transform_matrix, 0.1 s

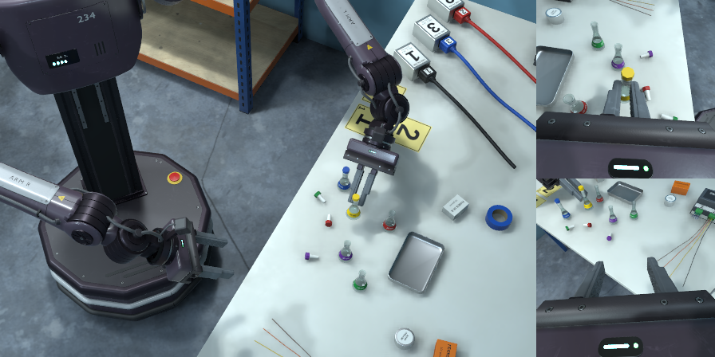R 622 138 168, 14 79 -59, 99 -17 1, 60. L 546 467 79, 57 -58 -58, -71 -70 0, 12. Camera 1343 -44 1527, -52 20 -83, 37 93 -1
right matrix: 0.096 0.985 0.142 0.622 0.584 -0.171 0.793 0.138 0.806 0.007 -0.592 0.168; gripper: 0.060
left matrix: 0.407 -0.712 0.572 0.546 -0.410 -0.702 -0.582 0.467 0.816 0.002 -0.578 0.079; gripper: 0.012

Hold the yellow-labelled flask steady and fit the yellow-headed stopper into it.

right matrix: 0.096 0.985 0.142 0.622 0.584 -0.172 0.793 0.138 0.806 0.007 -0.592 0.168
left matrix: 0.432 -0.663 0.611 0.535 -0.383 -0.748 -0.542 0.498 0.817 0.000 -0.577 0.065; gripper: 0.000
